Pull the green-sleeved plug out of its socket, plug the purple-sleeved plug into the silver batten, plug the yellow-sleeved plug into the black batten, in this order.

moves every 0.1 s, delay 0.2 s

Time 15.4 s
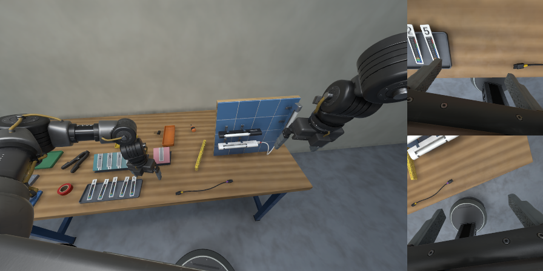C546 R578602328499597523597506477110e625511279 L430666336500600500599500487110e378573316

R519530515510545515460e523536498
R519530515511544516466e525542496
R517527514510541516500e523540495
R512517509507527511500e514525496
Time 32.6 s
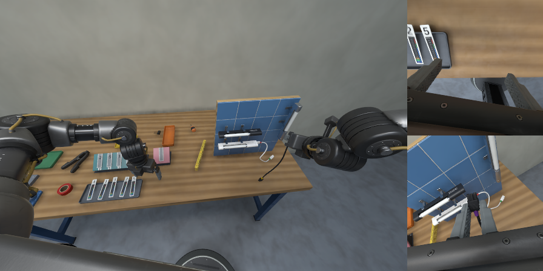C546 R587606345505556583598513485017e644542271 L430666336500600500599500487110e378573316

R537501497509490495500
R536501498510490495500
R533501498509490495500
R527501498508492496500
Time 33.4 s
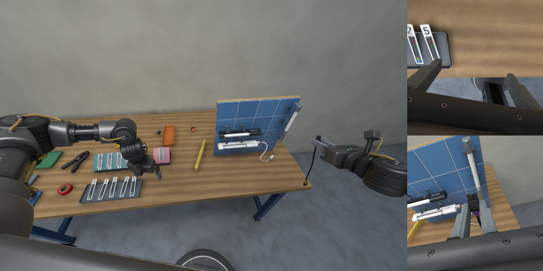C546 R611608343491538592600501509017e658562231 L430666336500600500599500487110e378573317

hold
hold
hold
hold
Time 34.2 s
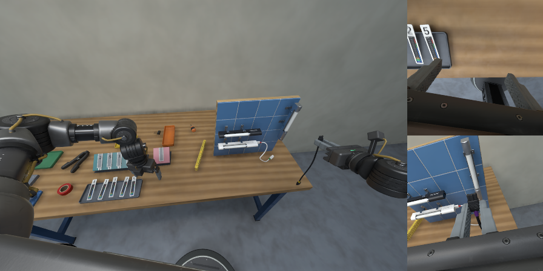C546 R612608343490538592599500510017e658562231 L430666336500600500599500487110e378573317

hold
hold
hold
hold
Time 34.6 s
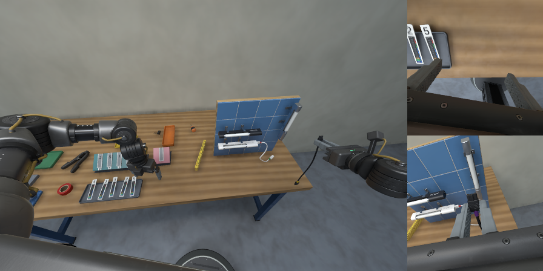C546 R612608343490538592599500510017e658562231 L430666336500600500599500487110e378573317

hold
hold
hold
hold
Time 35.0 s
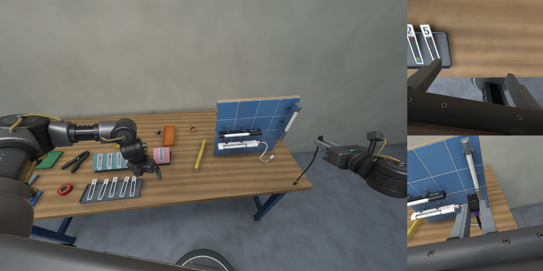C546 R612608343490538592599500510017e658562231 L430666336500600500599500487110e378573317

hold
hold
hold
hold
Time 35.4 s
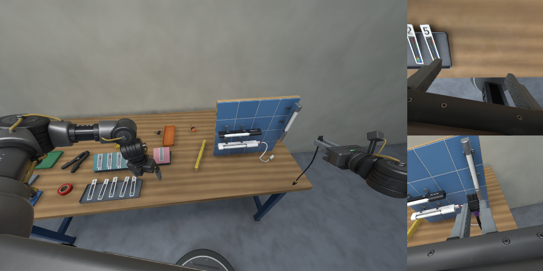C546 R612608343490538592599500510017e658562231 L430666336500600500599500487110e378573317

hold
hold
hold
hold
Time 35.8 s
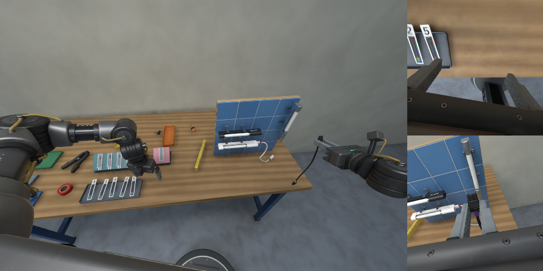C546 R612608343490538592599500510017e658562231 L430666336500600500599500487110e378573317

hold
hold
hold
hold
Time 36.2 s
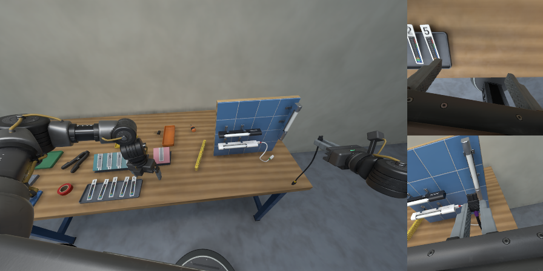C546 R612608343490538592599500510017e658562231 L430666336500600500599500487110e378573317

hold
R499507506501500500500
R499516514502500500500
R498525522503500500500
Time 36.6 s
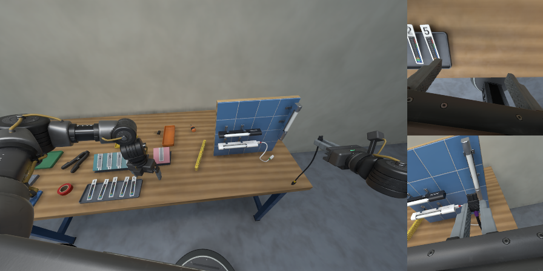C546 R612608343490538592599500510017e658562232 L430666336500600500599500487110e378573317

R497531528504500500500
R496536533505500500500
R496539536506500500500
R496541537507500501500
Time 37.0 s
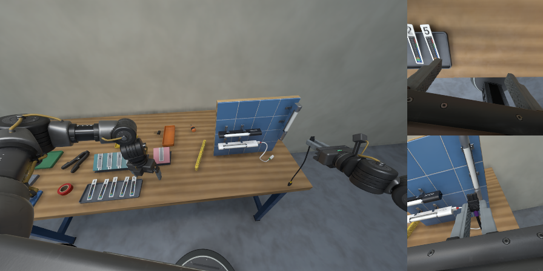C546 R611619353490534594599500511017e655569245 L430666336500600500599500487110e378573317

R496542536508501501500e477535544
R497543535509501501500
R497543533511500501500
R497546528513500501500
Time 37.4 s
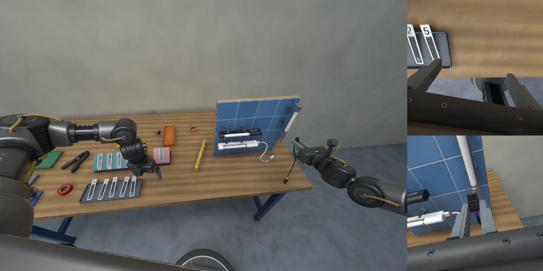C546 R609636368490524596599500511017e646583263 L430666336500600500599500487110e378573317

R497547523514501501500
R498542520514501501500
R497533520512501501500
R497519521507501501500
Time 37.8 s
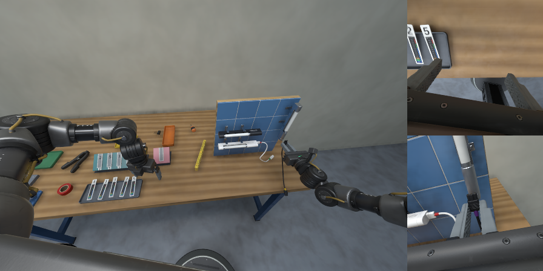C546 R608654379489507599599500511017e629607273 L430666336500600500599500487110e378573316

R497507522
R499499519501501500500
R499498514
R500499507
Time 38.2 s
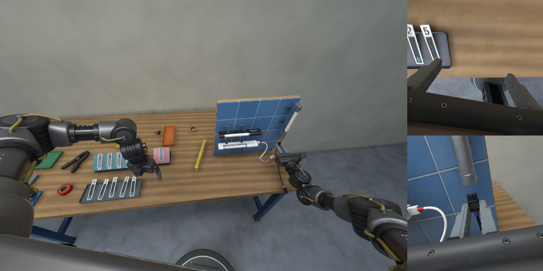C546 R607661388489498599599500511017e615617278 L430666336500600500599500487110e378573316

hold
hold
hold
R500496501
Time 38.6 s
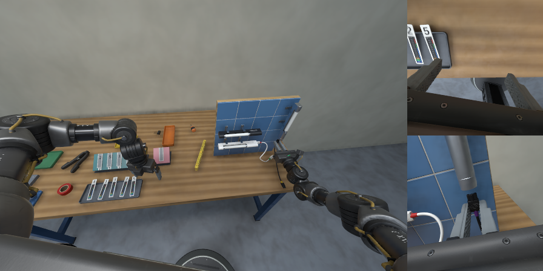C546 R607661390490498599599500510017e613617279 L430666336500600500599500487110e378573316

R501493501
R501492501
R501494500
R500496500
